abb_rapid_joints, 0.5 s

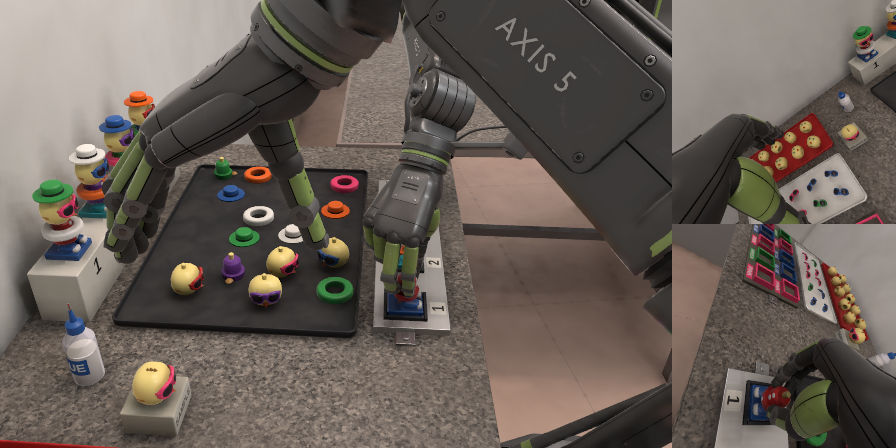R joints 85 29 -108 121 49 -43 41, 358 29 55, 3 1 -100, 40 92 2, 17, tips 16 30 125, 24 62 126, 6 62 125, -10 43 56, -22 42 51. L joints 87 63 -59 108 72 -90 40, 498 309 302, 0 0 -100, -100 0 0, 96, tips 15 12 123, 21 -106 124, 4 -106 125, -13 -107 122, -28 -104 102. Torso joints 402. Base. Camera 398 653 530, 7 -84 -54, -100 -8 0
T_ROB_R: MoveAbsJ [85.3,29.3,-108.2,121.1,49.3,-43.3,41.4], vmax, fine, tool0;
T_ROB_R: g_MoveTo 16.9;
T_ROB_R: Set_thumb [15.6,30.1,124.6];
T_ROB_R: Set_index [23.9,61.8,125.6];
T_ROB_R: Set_middle [6.2,62.2,125.1];
T_ROB_R: Set_ring [-9.9,43.3,55.7];
T_ROB_R: Set_little [-21.8,42.0,50.8];
T_ROB_L: MoveAbsJ [87.4,63.4,-59.4,107.9,72.4,-89.7,39.9], vmax, fine, tool0;
T_ROB_L: g_MoveTo 96.0;
T_ROB_L: Set_thumb [15.0,12.0,123.1];
T_ROB_L: Set_index [21.1,-105.6,124.2];
T_ROB_L: Set_middle [4.0,-106.2,125.3];
T_ROB_L: Set_ring [-12.6,-106.9,121.5];
T_ROB_L: Set_little [-28.1,-104.4,102.2];
Set_torso [401.5];
Set_base [0.0,0.0,0.0];

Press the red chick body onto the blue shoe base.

T_ROB_R: MoveAbsJ [85.8,29.4,-108.0,121.1,50.1,-43.3,41.1], vmax, fine, tool0;
T_ROB_R: g_MoveTo 35.2;
T_ROB_R: Set_thumb [15.5,22.3,124.7];
T_ROB_R: Set_index [24.0,71.5,125.6];
T_ROB_R: Set_middle [6.1,70.9,125.1];
T_ROB_R: Set_ring [-9.9,42.4,58.7];
T_ROB_R: Set_little [-21.8,41.0,53.8];
Set_base [-0.1,-0.1,0.0];
